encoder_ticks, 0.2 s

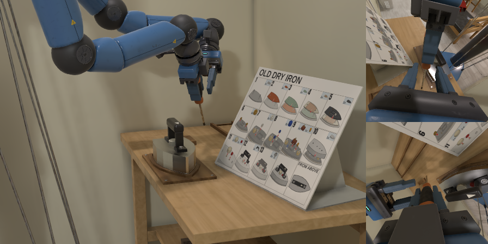R joints -26 10 93 20 -73 55, 520 75 1003, 29 49 -82, -41 -71 -57, 30. L joints 4 33 52 40 -110 61, 541 116 1005, -36 -63 -68, -86 51 -1, 44. Torso joints 841. Base. Camera 72 -1555 1296, 23 95 -22, 97 -25 -3
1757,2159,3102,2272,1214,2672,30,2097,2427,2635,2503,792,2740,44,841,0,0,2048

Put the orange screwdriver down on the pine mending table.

1757,2158,3103,2273,1214,2672,1,2079,2417,2612,2505,825,2735,44,841,0,0,2048
